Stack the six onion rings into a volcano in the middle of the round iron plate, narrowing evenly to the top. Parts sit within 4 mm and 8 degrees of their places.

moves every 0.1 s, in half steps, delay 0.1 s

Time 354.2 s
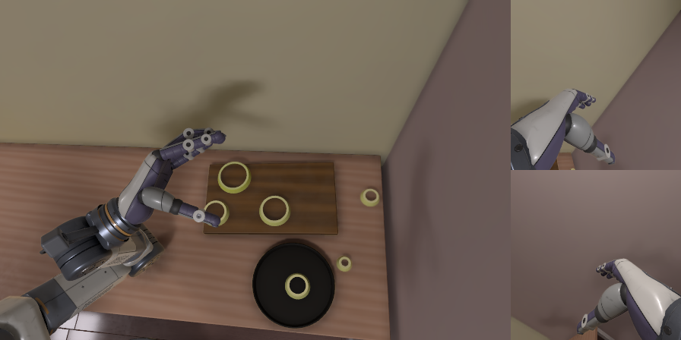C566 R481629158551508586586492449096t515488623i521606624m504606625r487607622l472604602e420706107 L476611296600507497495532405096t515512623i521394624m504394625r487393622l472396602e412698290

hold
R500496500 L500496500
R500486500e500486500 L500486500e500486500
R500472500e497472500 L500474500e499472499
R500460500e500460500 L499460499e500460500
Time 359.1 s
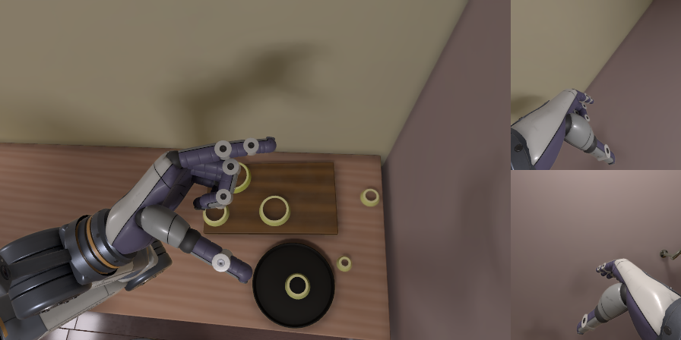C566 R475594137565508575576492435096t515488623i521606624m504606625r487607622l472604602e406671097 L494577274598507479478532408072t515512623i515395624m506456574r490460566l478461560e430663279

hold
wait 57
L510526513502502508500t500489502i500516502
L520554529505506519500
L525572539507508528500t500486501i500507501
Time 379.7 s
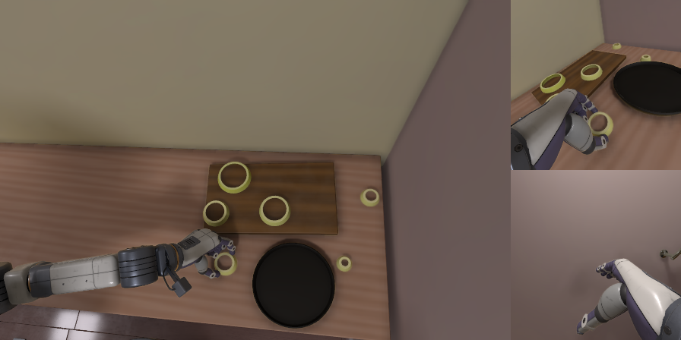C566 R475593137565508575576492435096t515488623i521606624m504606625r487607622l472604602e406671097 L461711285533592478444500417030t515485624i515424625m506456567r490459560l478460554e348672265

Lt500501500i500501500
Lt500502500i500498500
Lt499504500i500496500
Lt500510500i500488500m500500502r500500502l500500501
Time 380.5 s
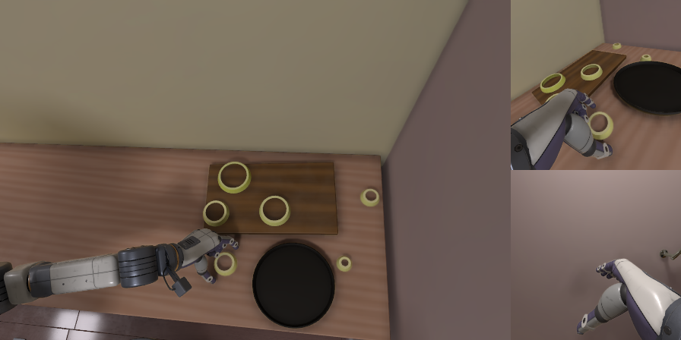C566 R475594137565508575576492435096t515488623i521606624m504606625r487607622l472604602e406671097 L461711285533592478445500417057t515504624i515408625m506456572r490460564l479461558e348672265

Lr500500502
L500494500t500497500l500500501
L500480500
L500468512
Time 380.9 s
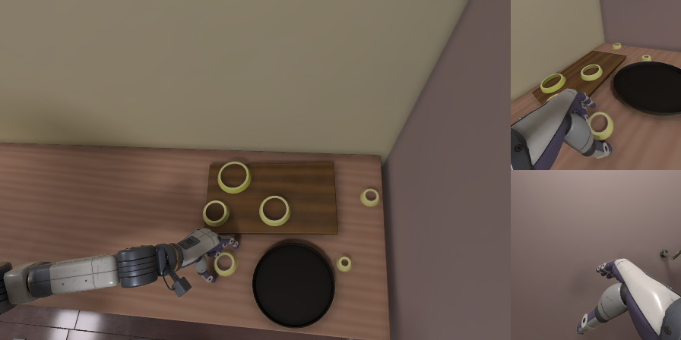C566 R475594137565508575576492435096t515488623i521606624m504606625r487607622l472604602e406671097 L461709285533592478445500417053t515499624i515407625m506456574r490460566l479461559e348672265

L502462532500498500500
L503466556500496500500e507480542
L504472578500494500500e508476547
L503478594500492500500e512476550
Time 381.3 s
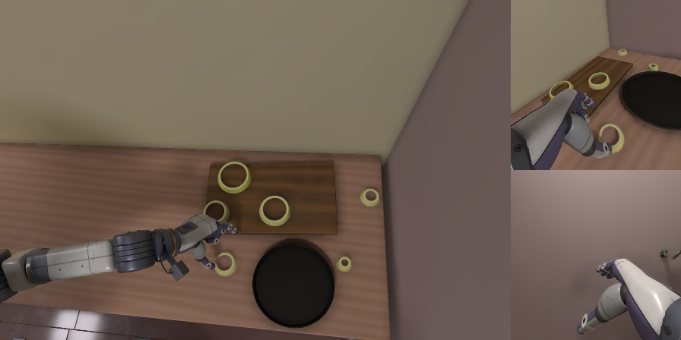C566 R475593137565508575576492435096t515488623i521606624m504606625r487607622l472604602e406671097 L461702296533592479447500415053t515499624i515407625m506456574r490460566l479461559e349668273

L504482601498490499500e514478546
L504484601499490497500e516478543
L504484601501492498500
L505488599500492500500
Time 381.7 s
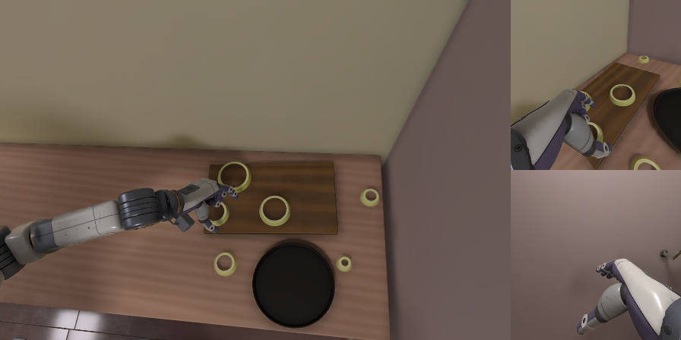C566 R475594137565508575576492435096t515488623i521606624m504606625r487607622l472604602e406671097 L462698317536591481452500412053t515499624i515407625m506456574r490460566l479461559e353663283

L505490599500492500500
L503496591500492500500
L502502577501494498500
L503506553501496498500
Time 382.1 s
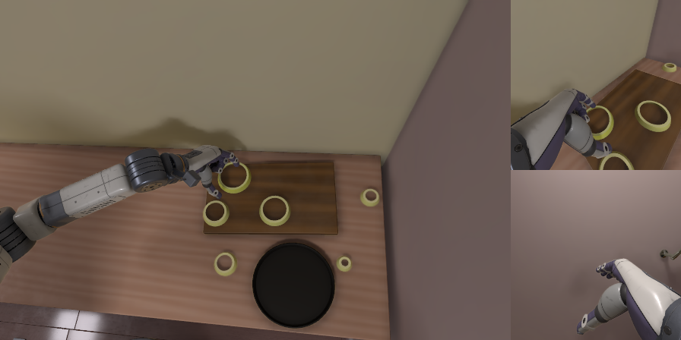C566 R475594137565508575576492435096t515488623i521606624m504606625r487607622l472604602e406671097 L463697337537591482457500410053t515499624i515407625m506456574r490460566l479461559e358659290

L500504526
hold
L500500500
hold
hold
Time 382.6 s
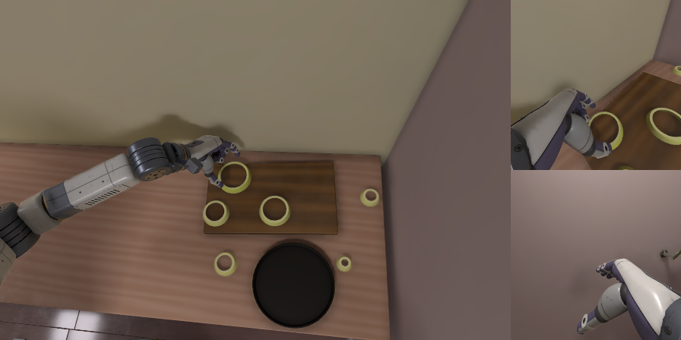C566 R475594137565508575576492435096t515488623i521606624m504606625r487607622l472604602e406671097 L463698340537591483458500409053t515499624i515407625m506456574r490460566l479461559e359659291

L504520498t500505500i500495500
L510540495t500507500i500493500
L508542495e509510494
L504534498e505506496
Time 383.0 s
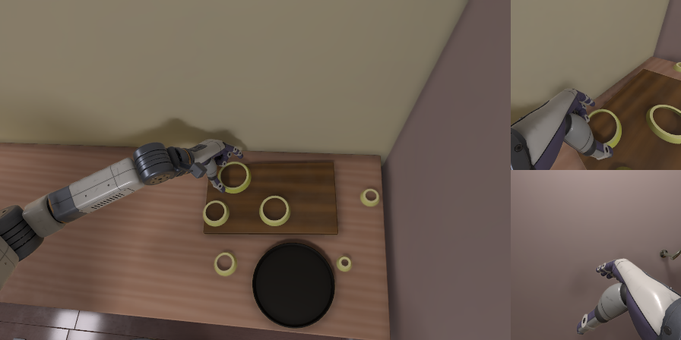C566 R475594137565508575576492435096t515488623i521606624m504606625r487607622l472604602e406671097 L465704340537591483458500409062t515506624i515400625m506456574r490460566l479461559e361661290

L500522500
L500510500
hold
hold
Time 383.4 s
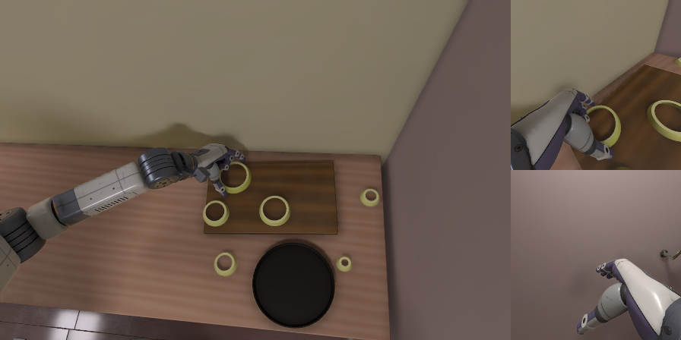C566 R475594137565508575576492435096t515488623i521606624m504606625r487607622l472604602e406671097 L465707340537591483458500409063t515506624i515401625m506456574r490460566l479461559e361662289

Lt500494500i500506500
hold
Lt500494500i500505500
Lt500494500i500505500
Lt500495501i500505501
Lt500494501i500507501m500500497r500500497l500500498
hold
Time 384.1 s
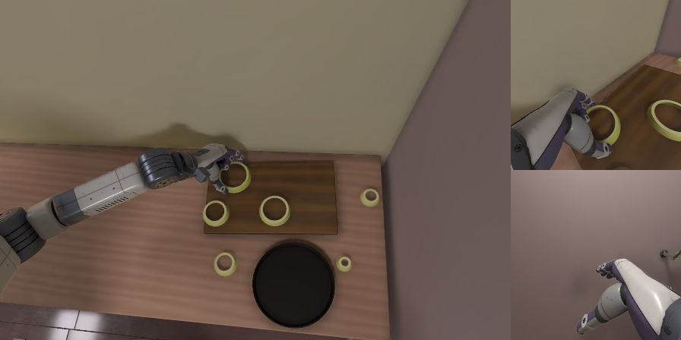C566 R475594137565508575576492435096t515488623i521606624m504606625r487607622l472604602e406671097 L465707340537591483458500409054t515500624i515407625m506456573r490460565l479461559e361662289

Lt500493500i500507500m500500497r500500497l501500497
Lm500500497r500500497
Lm500500497l501499498
L500498500
L500488500t500493501i500506501m500500497r500499498l500499498
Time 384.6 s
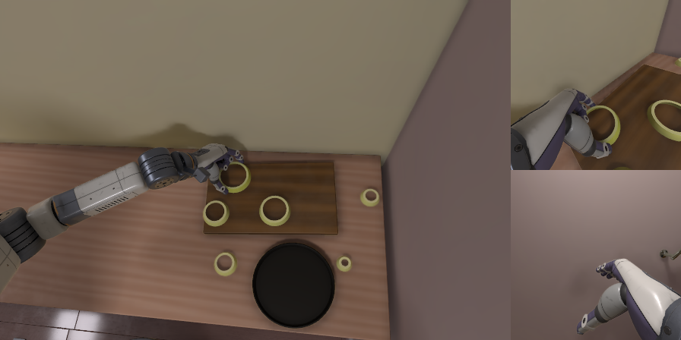C566 R475594137565508575576492435096t515488623i521606624m504606625r487607622l472604602e406671097 L465707340537591483458500409053t515499624i515408625m506456569r490460561l479460555e361662289

L501474498
L507458488500502500500
L516452474500504500500
L529464450500506500500
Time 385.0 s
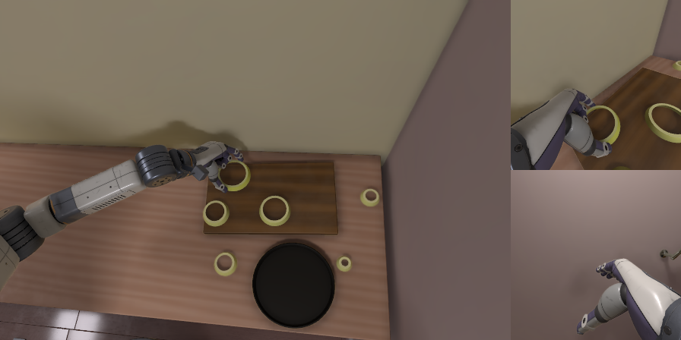C566 R475594137565508575576492435096t515488623i521606624m504606625r487607622l472604602e406671097 L465702339537591483457500410052t515499625i515408625m506456566r491459559l479460554e361660290

L541482426500508500500r499499499
L547498412500510500500
L548506410500512500500e525516494
L550508411500512500500
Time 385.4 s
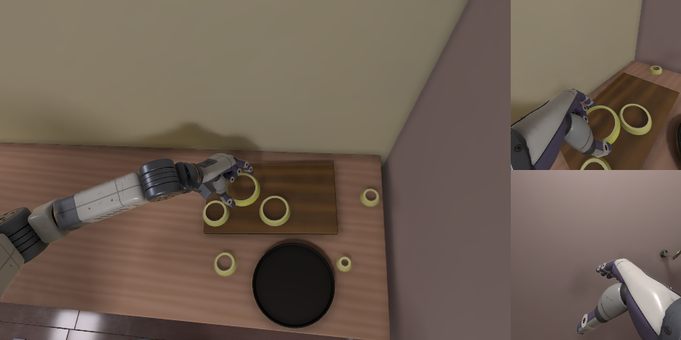C566 R475594137565508575576492435096t515488623i521606624m504606625r487607622l472604602e406671097 L474697322536591480451500413052t515498625i515408625m506456566r490459559l479459554e365664289

L550508411500512500500
L551508409500512500500
L550508411500512500500
L549508408498514499500
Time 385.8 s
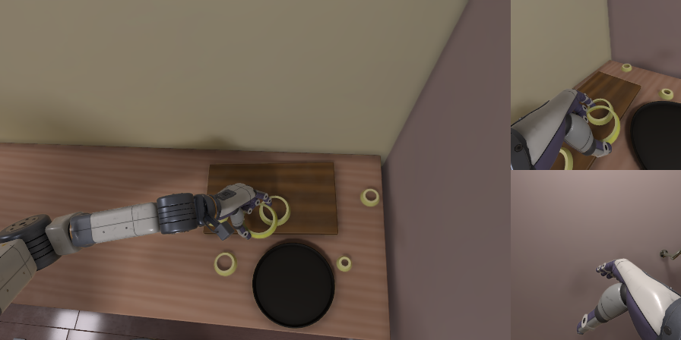C566 R475594137565508575576492435096t515488623i521606624m504606625r487607622l472604602e406671097 L485699302534591478444501417052t515498625i515408625m506456566r490459559l479459554e373669286

L548508410498512499500e545518488
L549508413500510500500
L547510416500510500500
L540514428500508500500
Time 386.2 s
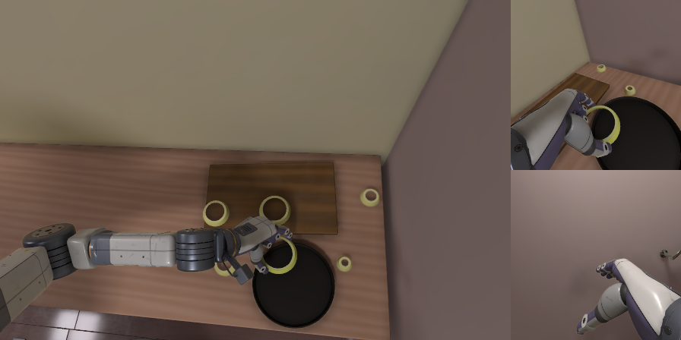C566 R475593137565508575576492435096t515488623i521606624m504606625r487607622l472604602e406671097 L495701283532591475437501422052t515498625i515408625m506456566r490459559l479459554e383673282

L531514442500506500500
L518510467
L507506485
hold
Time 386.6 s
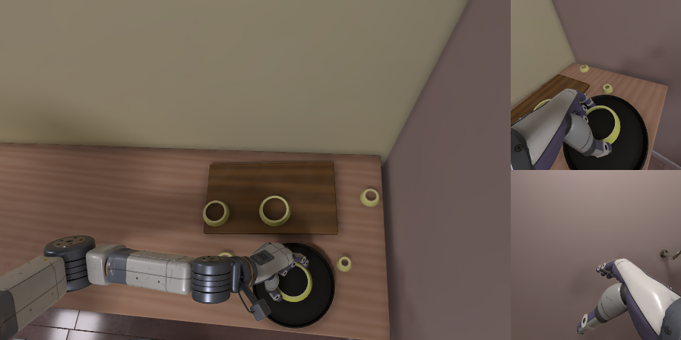C566 R475594137565508575576492435096t515488623i521606624m504606625r487607622l472604602e406671097 L501703273531591474434501424052t515498625i515408625m506456566r490459559l479459554e388676278

hold
hold
L500514500
L500528500
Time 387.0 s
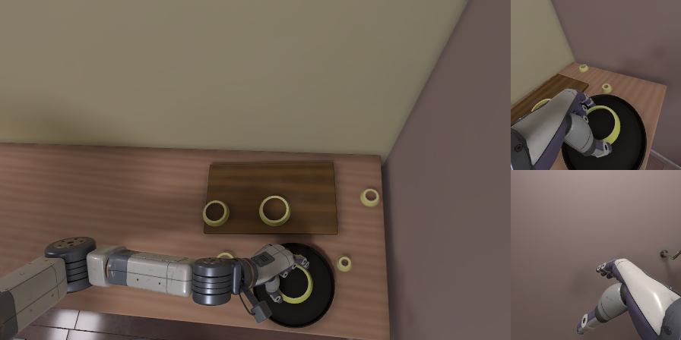C566 R475594137565508575576492435096t515488623i521606624m504606625r487607622l472604602e406671097 L501705273531591474434501425052t515498625i515408625m506456566r490459559l479459554e388676278

L500528500
L500516500
L500506500
L500502500
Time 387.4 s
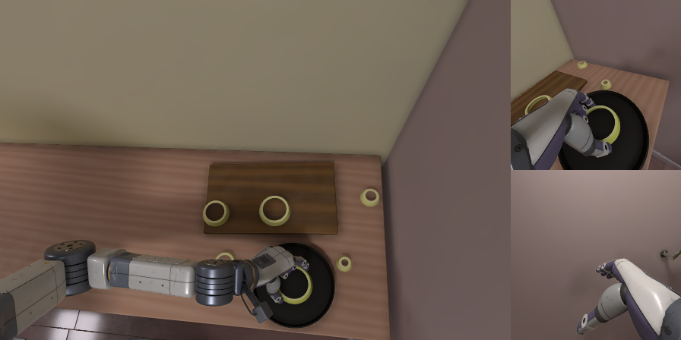C566 R475594137565508575576492435096t515488623i521606624m504606625r487607622l472604602e406671097 L501709273531591474434501425052t515498625i515408625m506456566r490459559l479459554e387677277

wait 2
Lt500497500i500503500
Lt499500500i500501500
Lt500502500i500498500
Lt500504500i500496500
Lt500508500i500493500m500500502r500500502l500500501
Li500494500m500500505r500501504l500501504
Lm500500506r500501504
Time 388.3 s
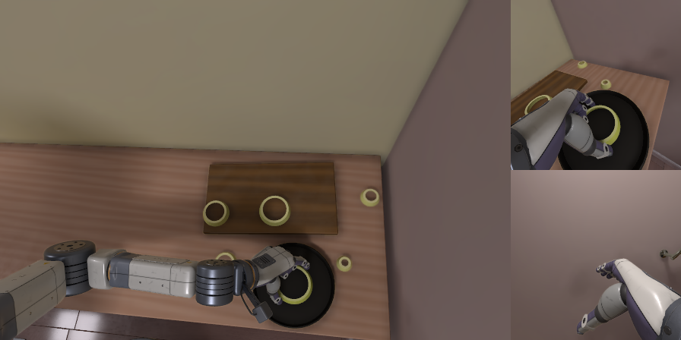C566 R475594137565508575576492435096t515488623i521606624m504606625r487607622l472604602e406671097 L501709273531591474434501425060t515504625i515402625m506456566r490459559l479459554e387677277

Lm500500505r500501504l500501504
L500494500m500500503r500500502l500500502
L499482502m500500502r500500502
L497468512500496500500r500500502l501500501
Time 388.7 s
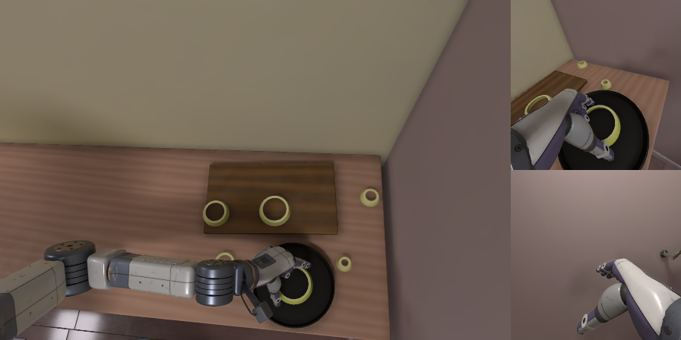C566 R475594137565508575576492435096t515488623i521606624m504606625r487607622l472604602e406671097 L501708273531591474434501425065t515508624i515399625m506456573r490460564l478461559e387677277

L491462530500492500500
L484464553500486500500e489486521
L479474576498480499500e482484522
L474480592498476499500
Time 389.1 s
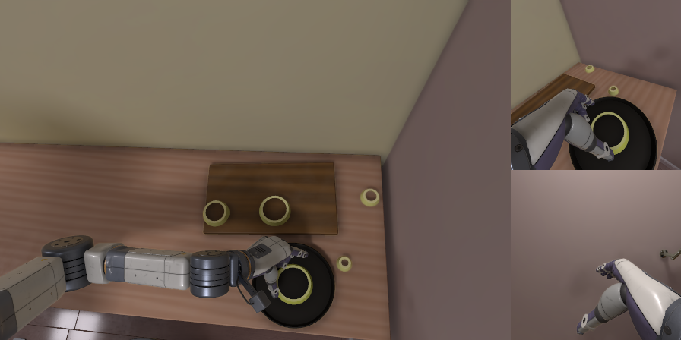C566 R475594137565508575576492435096t515488623i521606624m504606625r487607622l472604602e406671097 L498700281533591476440501420065t515508624i515399625m506456574r490460566l479461560e385674281

L473484598500474500500
L473488598500474500500
L474492596500474500500
L476498589500476500500e491492511
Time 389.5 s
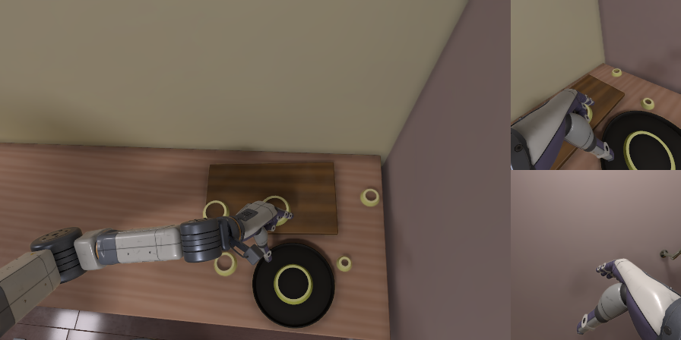C566 R475594137565508575576492435096t515488623i521606624m504606625r487607622l472604602e406671097 L493697302538591482457500410065t515508624i515399625m506456574r490460566l479461560e382672283

L480504575500482500500
L485506552500490500500
L491504525
L498500508
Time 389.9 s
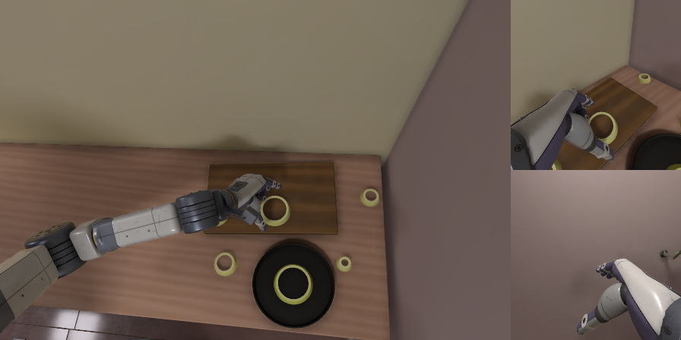C566 R475594137565508575576492435096t515488623i521606624m504606625r487607622l472604602e406671097 L489698316540591485467499406065t515508624i515399625m506456574r490460566l479461560e381671284

hold
hold
hold
L507522497t500496500i500504500
L512540496
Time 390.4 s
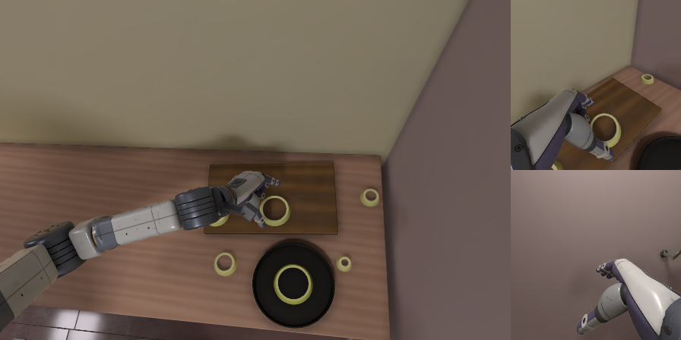C566 R475593137565508575576492435096t515488623i521606624m504606625r487607622l472604602e406671097 L489698317540591486467500406065t515508624i515399625m506456574r490460566l479461560e381671284

L509542496t500496500i500504500
L504534498t500499500i500501500
L501522498t500495501i500506501m500500498r500500498l500500499
L500510500t500498500i500501500m500500501r500499500l500501500
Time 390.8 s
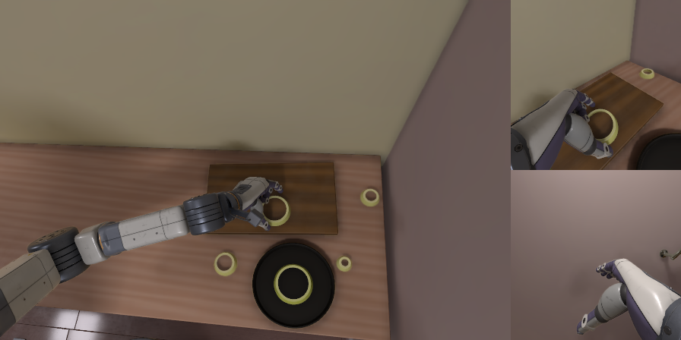C566 R475594137565508575576492435096t515488623i521606624m504606625r487607622l472604602e406671097 L491706316540591486467500406058t515503625i515404626m506456574r490460566l479461560e382673282

L500502500t500497500i500503500m500500499r500500499l500500499
Lt500496500i500503500m500500497r500500498l500500498
Lt500499500i500501500m499500500r500500501l501500500
Lt500502500i500497500m500500502l500500501
Lt500498499i500502499
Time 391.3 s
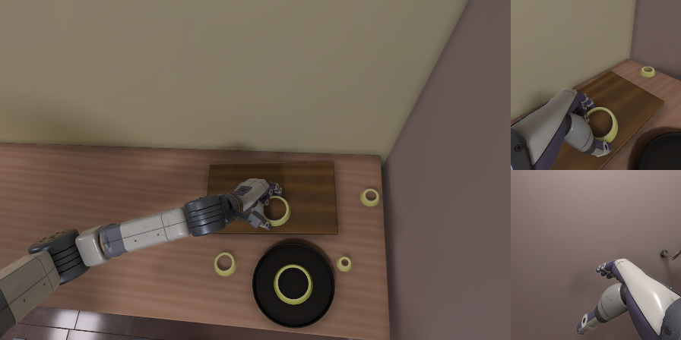C566 R475594137565508575576492435096t515488623i521606624m504606625r487607622l472604602e406671097 L491707316540591486467500406051t515498625i515409626m506457573r490460565l479461559e382673281

Lt500498499i500502499
Lt500497500i500503500
Lt500495500i500506500
Lt500495500
Lt500499500i500501500
Lt500495500i500504500m500500498r500500498l501500499
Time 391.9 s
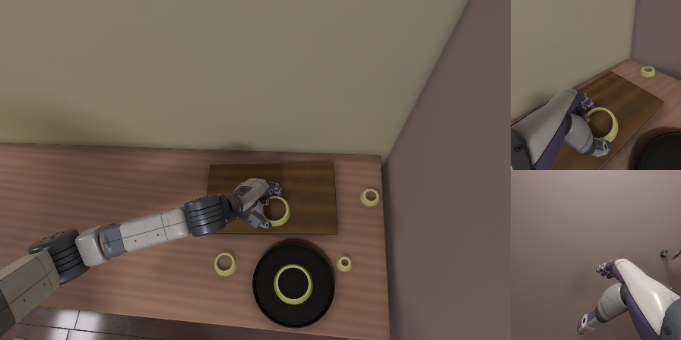C566 R475594137565508575576492435096t515488623i521606624m504606625r487607622l472604602e406671097 L491707316540591486467500406047t515496624i515412625m506456574r490460566l478461559e382673281

Lt500494501m500500497r500500497l501500497
Lt500493500i500506500m500500497r500500497
Lt500493500i500507500m500500497r500500497l500500497
Lm500500497r500500497
Lm500500497r500500497l500499498
L500498500m500500497r500499498
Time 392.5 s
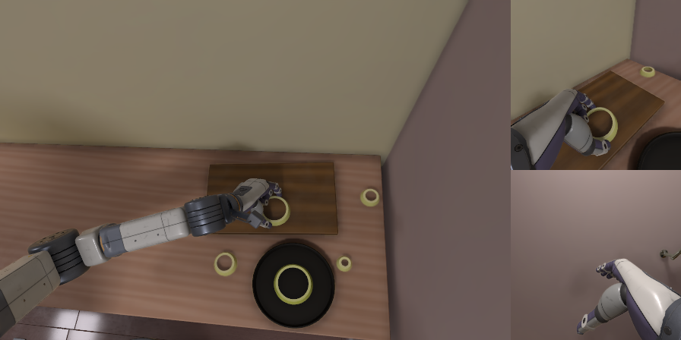C566 R475594137565508575576492435096t515488623i521606624m504606625r487607622l472604602e406671097 L491707316540591486467500406045t515494624i514413625m506456569r490460561l479461555e382673282

L500488500
L502474497
L504464482500504500500e499492513
L510462461500510500500e500492512
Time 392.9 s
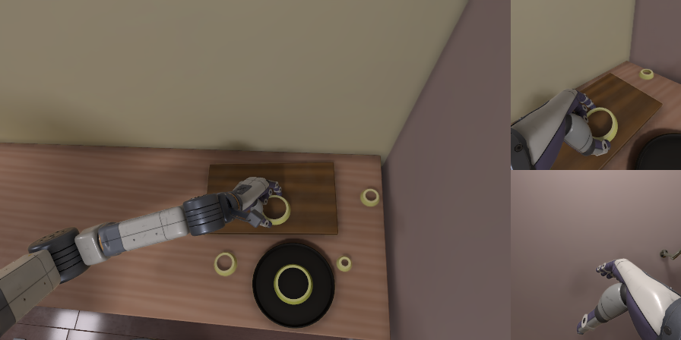C566 R475594137565508575576492435096t515488623i521606624m504606625r487607622l472604602e406671097 L491702314540591486466500406045t515494624i514413625m506456567r490459560l479460554e382673283

L515472437500516500500e503498502
L521484417500520500500e506504494
L524496404500522500500e510508492
L523500401500524500500e513508490
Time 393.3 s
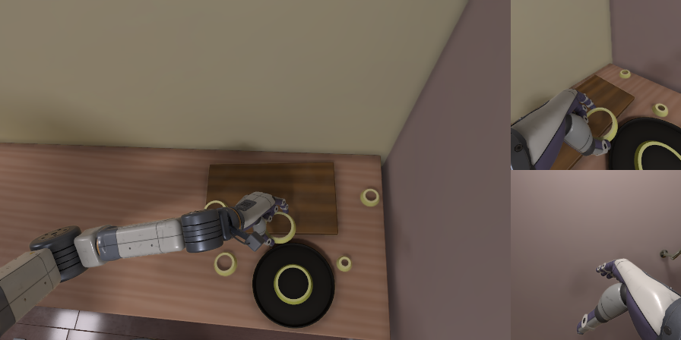C566 R475594137565508575576492435096t515488623i521606624m504606625r487607622l472604602e406671097 L495698298537591481453500411045t515494624i514413625m506456567r490459560l479460554e383673282

L523502401500524500500e515510488
L523504406498522499500e518510485
L520508418498516499500e518510485
L515508437500512500500e517510484
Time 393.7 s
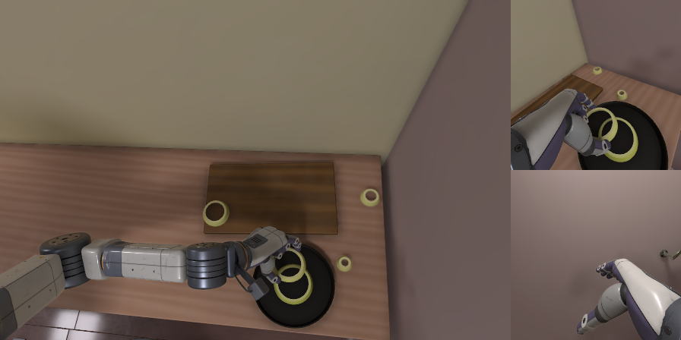C566 R475593137565508575576492435096t515488623i521606624m504606625r487607622l472604602e406671097 L500699278534591475441500420045t515494624i514413625m506456567r490459560l479460554e387675279

L510506461e511508490
L505502484
L499502497
hold
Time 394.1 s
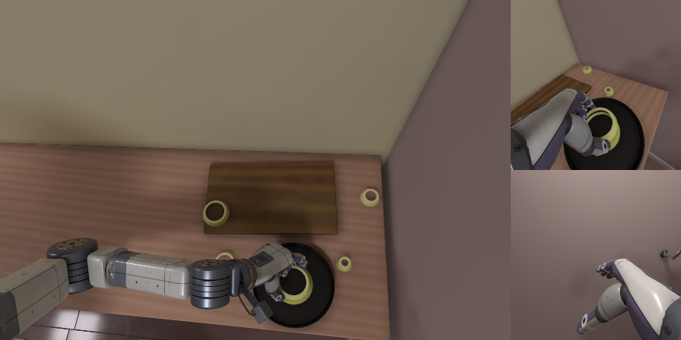C566 R475594137565508575576492435096t515488623i521606624m504606625r487607622l472604602e406671097 L501700272533591474438500421044t515494624i514413625m506456567r490459560l479460554e389676278

hold
hold
L502514501
L502528501499500502500
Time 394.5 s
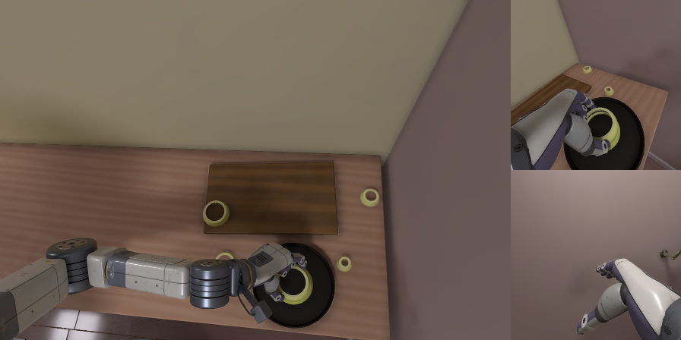C566 R475594137565508575576492435096t515488623i521606624m504606625r487607622l472604602e406671097 L501701273533591474438500421044t515494624i514413625m506456567r490459560l479460554e388676278

L500526500
L500516500
hold
hold
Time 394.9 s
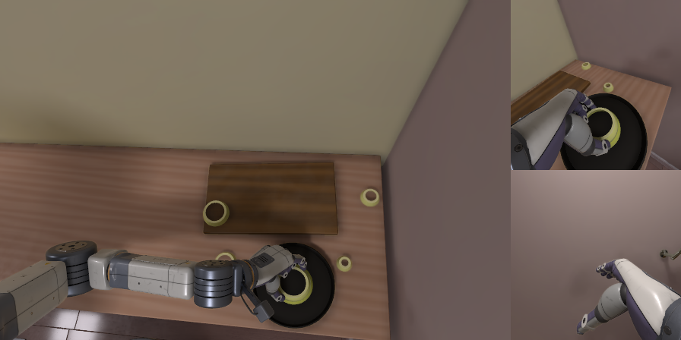C566 R475594137565508575576492435096t515488623i521606624m504606625r487607622l472604602e406671097 L501705273533591474438499421044t515494624i514413625m506456567r490459560l479460554e388677277

L500500500
hold
Lt500496500i501504500r500499499l500500499
Lt500499500i500501500r500500499l500500499
Lt500501500i500499500r500501500l500500501
Lt500503500i500497500r500500501l500500501
Lt500505500i500495500
Lt500508500i500492500m500500503r500500502l500500502
Lt500505500i500494500m500500505r500502503
